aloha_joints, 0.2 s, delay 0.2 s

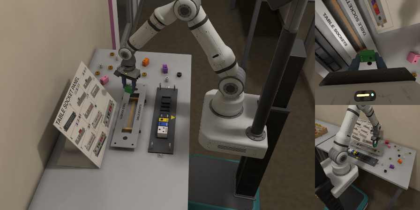R joints 4 30 110 0 39 -78, 559 -38 94, 1 0 -100, 96 -28 1, 44. Torso joints 480. Base. Camera 179 1176 1145, 14 -72 -68, -98 -20 1
[0.075, 0.525, 1.928, -0.004, 0.678, -1.362, 0.40, 0.480, 0.000, 0.000, 0.000]

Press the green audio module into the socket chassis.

[-0.022, 0.323, 2.269, 0.006, 0.548, -1.455, 0.31, 0.480, 0.000, 0.000, 0.000]
